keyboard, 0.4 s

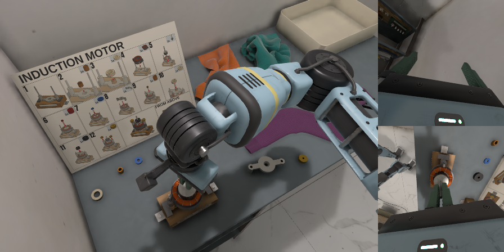R -4 532 198, 0 100 0, -77 0 64, 7. L 169 856 -397, -60 76 25, -33 6 -94, 110. Base. Camera 1507, 0 84 54, 100 0 0

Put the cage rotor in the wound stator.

R> f24 x7
